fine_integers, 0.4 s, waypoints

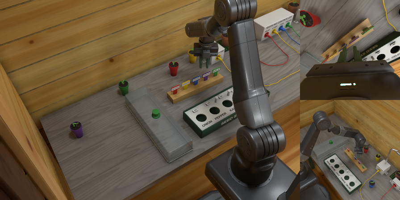R 577 -180 146, 0 0 -100, -56 -83 0, 20. Base. Camera -254 555 1077, 61 -31 -73, -51 -86 -6
57651,-18024,14647,-30030,9206,14,2032,0,0,0

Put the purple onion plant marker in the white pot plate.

57641,-19045,13560,-26981,16101,-13,2032,-5,-15,-1
